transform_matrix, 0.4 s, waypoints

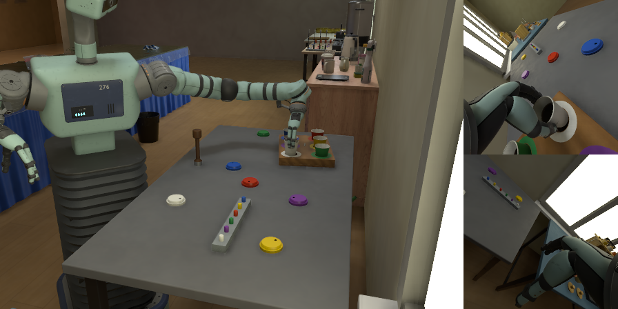R 511 -236 215, 0 0 -100, 82 57 0, 81, tips 13 -10 103, 18 89 104, 3 90 105. L 291 666 77, 0 0 -100, -78 62 0, 39, tips 13 -12 104, 20 -65 105, 6 -64 105. Base. Camera 1475 -204 575, -83 43 -35, 46 89 0
right matrix: -0.565 0.825 0.002 0.511 0.825 0.565 0.000 -0.236 -0.001 0.002 -1.000 0.215; gripper: 0.081; thumb: 0.013 -0.010 0.103; index: 0.018 0.089 0.104; middle: 0.003 0.090 0.105
left matrix: -0.625 -0.781 -0.002 0.291 -0.781 0.625 0.002 0.666 0.000 0.003 -1.000 0.077; gripper: 0.039; thumb: 0.013 -0.012 0.104; index: 0.020 -0.065 0.105; middle: 0.006 -0.064 0.105
base: 0.000 0.000 0.000

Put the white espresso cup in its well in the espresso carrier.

left matrix: -0.624 -0.781 -0.002 0.291 -0.781 0.624 0.003 0.666 -0.001 0.004 -1.000 0.060; gripper: 0.025; thumb: 0.013 -0.024 0.102; index: 0.020 -0.060 0.104; middle: 0.006 -0.056 0.103
